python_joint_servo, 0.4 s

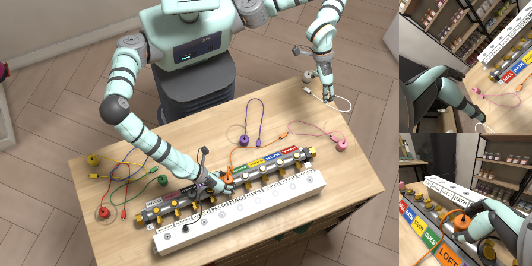R joints 117 52 -131 94 -141 -10 -47, 571 -77 101, -16 59 -79, 97 25 -1, 38, tips 14 12 105, 20 62 105, 5 64 105. L joints 108 101 -75 123 117 -88 74, 442 308 279, 0 0 -100, -100 0 0, 81, tips 13 10 103, 18 -89 104, 3 -90 105. Torso joints 255. Base. Camera 970 -275 1572, -38 11 -92, 37 93 -4
right.servo_j([2.044, 0.904, -2.284, 1.634, -2.468, -0.179, -0.821])
right.gripper.move(0.038)
right.move_thumb(0.014, 0.012, 0.105)
right.move_index(0.020, 0.062, 0.105)
right.move_middle(0.005, 0.064, 0.105)
left.servo_j([1.880, 1.765, -1.309, 2.139, 2.042, -1.532, 1.300])
left.gripper.move(0.081)
left.move_thumb(0.013, 0.010, 0.103)
left.move_index(0.018, -0.089, 0.104)
left.move_middle(0.003, -0.090, 0.105)
torso.move(0.255)
base.move(0.000, 0.000, 0.000)

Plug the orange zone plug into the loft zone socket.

right.servo_j([2.170, 0.910, -2.390, 1.634, -2.443, -0.277, -0.727])
right.gripper.move(0.053)
right.move_thumb(0.013, 0.006, 0.105)
right.move_index(0.020, 0.072, 0.105)
right.move_middle(0.005, 0.072, 0.105)
